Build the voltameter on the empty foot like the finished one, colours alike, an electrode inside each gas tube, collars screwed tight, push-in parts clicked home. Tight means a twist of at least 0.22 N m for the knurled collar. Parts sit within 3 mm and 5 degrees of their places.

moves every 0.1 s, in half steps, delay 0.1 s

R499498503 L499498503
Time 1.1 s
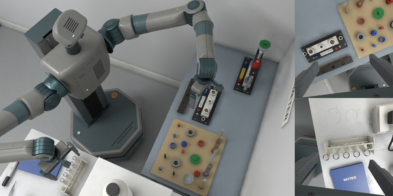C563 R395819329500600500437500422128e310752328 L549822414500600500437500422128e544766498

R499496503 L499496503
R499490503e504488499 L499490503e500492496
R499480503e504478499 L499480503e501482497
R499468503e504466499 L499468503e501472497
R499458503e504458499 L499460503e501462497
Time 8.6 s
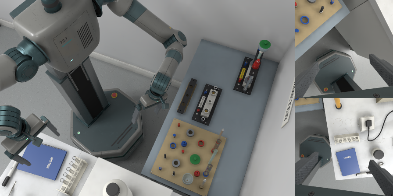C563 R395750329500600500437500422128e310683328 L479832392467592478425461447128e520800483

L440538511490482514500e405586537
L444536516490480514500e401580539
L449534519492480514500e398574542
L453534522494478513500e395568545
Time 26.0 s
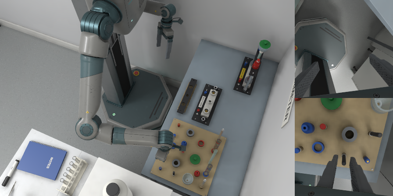C563 R505875356500600500460500409030e422794367 L504872518487592463538471412128e442822589

R500498503500500500470
hold
hold
hold
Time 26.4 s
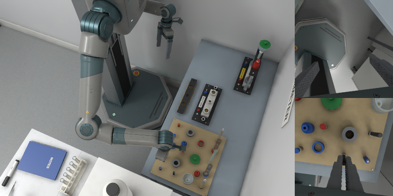C563 R505876356500600500460500409008e422794368 L504872518487592463538471412128e442822589

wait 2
R500480503
R501464504
R511448514
R523444533
R543446560
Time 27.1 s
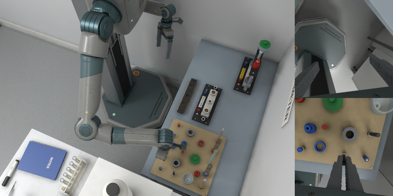C563 R505871356500600500460500409008e422793366 L504872518487592463538471412128e442822589

R560454585
R573460603
R578464609
R582468611
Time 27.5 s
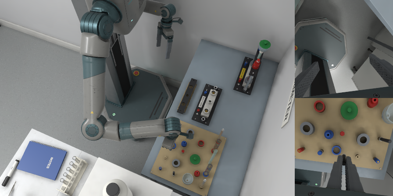C563 R515863368500600500460500409008e430796368 L504872518487592464538471412128e442822589

R581472612
R581476612e600524529
R581478612e603504520
R582480611e608492516
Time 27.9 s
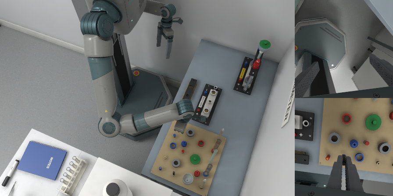C563 R529858387499600500460500409008e447803374 L504872518487592463538471412128e442822589

R582482614e611486516
R582484614e614482521
R581484612e611484531
R581486612e609494550
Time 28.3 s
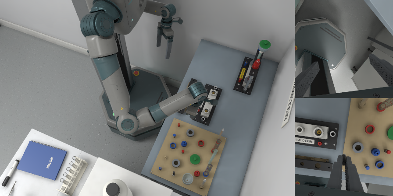C563 R544856406499600500460499409008e466801377 L504872518487592464538471412128e442822589

R582488614e608494556
R582492614e608488559
R581496612e604490567
R581500612e596494580
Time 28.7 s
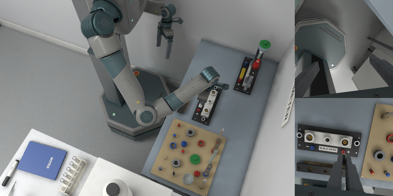C563 R558854425499600500460500409008e485800385 L504872518487592463538471412128e442822589

R578506609
R568516592
R550528572
R529536541
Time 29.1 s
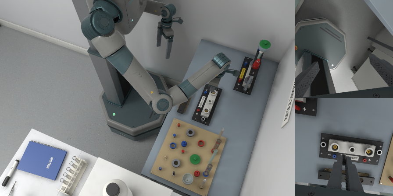C563 R572855443499600500460500409008e501799399 L504872518487592463538471412128e442822589

R512538519
R501528504
R498514501
hold
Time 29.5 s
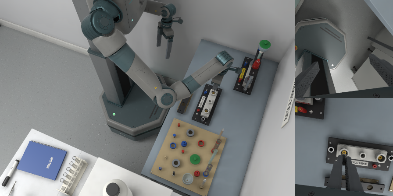C563 R576862448499600500460500409008e504801405 L504872518487592463538471412128e442822589

hold
hold
R497510500
R496520498
R496528498
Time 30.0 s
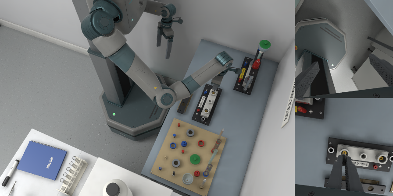C563 R576863448500600500460500409008e503801405 L504872518487592463538471412128e442822589

R499526498
R500528500
R497528500
R497530500
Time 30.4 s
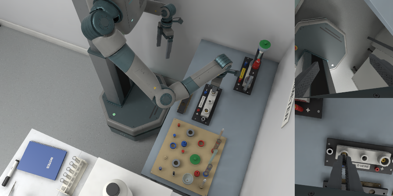C563 R576868448499600500460500409008e502803406 L504872518487592463538471412128e442822589

R498528501
R498528501
hold
R497520500
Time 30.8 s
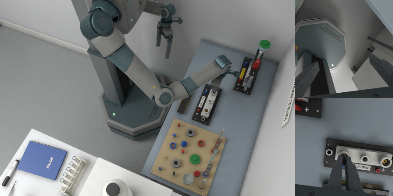C563 R576869448500600500460500408008e502803407 L503872518487592463538470412128e442822589

R497512500
R497502500
R497494500
hold
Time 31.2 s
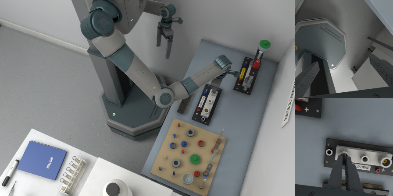C563 R576869448499600500460500409008e502803407 L504872518487592463538471412128e442822589

R498492501
hold
hold
R498492501500500500518
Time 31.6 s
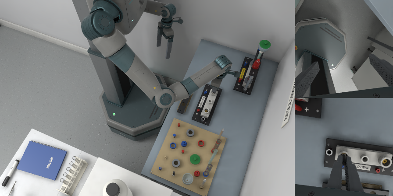C563 R576869448500600500460500409008e502803407 L504872518487592463538471412128e442822589

hold
hold
hold
R497492500
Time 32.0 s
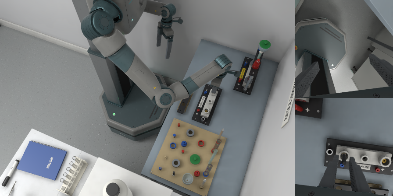C563 R576868448500600500460500409026e502803407 L504872518487592463538471412128e442822589

R497476500
R496458495
R492446489
R482446466e491482459
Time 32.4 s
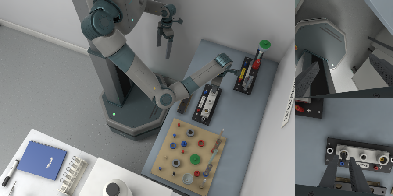C563 R576864448500600500460500409026e502802406 L504872518487592463538471412128e442822589

R465456434e471482436
R450468405500500500504
R439478388
R435484381
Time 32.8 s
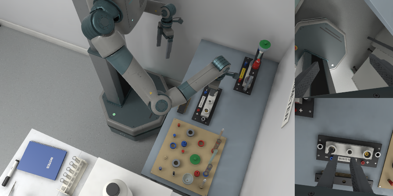C563 R570857436500600500460500409030e498799396 L504872518487592463538471412128e442822589

R435488379
R438490379
R436494380
R435496379
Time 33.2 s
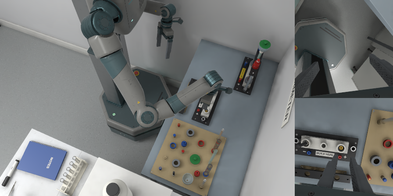C563 R559855415500600500460500408030e484797382 L504872518487592463538471412128e442822589

R435498379
R437500377
R437502377e418460439
R438502379
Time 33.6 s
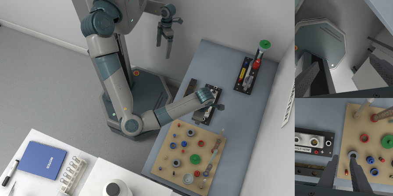C563 R548855394500600500460500408030e469792370 L504872518487592463538471412128e442822589

R435504379
R436506380
R436506380
R436508380
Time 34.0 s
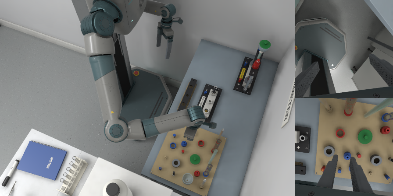C563 R537856373500600501460500408030e454785361 L504872518487592463538471412128e442822589

R436510380
R438514379
R437518382
R440522385
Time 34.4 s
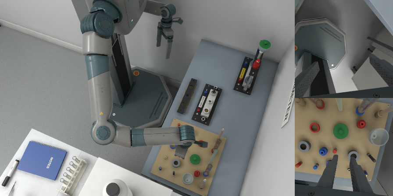C563 R525859352500600501460500408030e443779356 L504872518487592463538471412128e442822589

R443528395
R454532417
R472534446
R486528475
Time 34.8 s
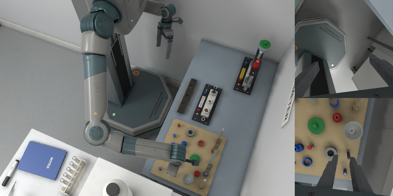C563 R516864335500600501460501409030e437776355 L504872518487592463538471412128e442822589

hold
R497504500
hold
hold
R500506503
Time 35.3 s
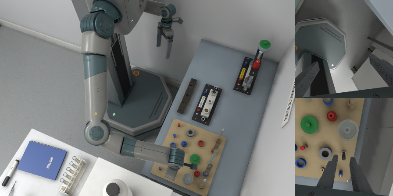C563 R515867333500600500460500408030e437777355 L504872518487592463538471412128e442822589

R500516503
R500528503
R500534503
R500534503
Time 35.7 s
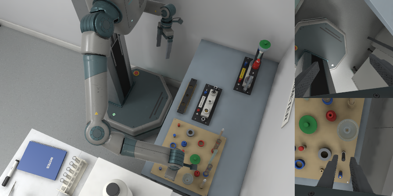C563 R515870333500600500460500409030e437778356 L504872518487592463538471412128e442822589

R500528503
R500516503
hold
hold
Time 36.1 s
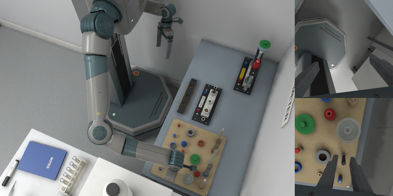C563 R515875333500600500460500409030e439781357 L504872518487592463538471412128e442822589

hold
R498498501499500498470
hold
hold
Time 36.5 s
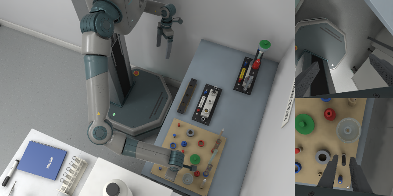C563 R515876333500600500460500409016e439781357 L504872518487592463538471412128e442822589

hold
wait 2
R500482503
R501466504
R507450515
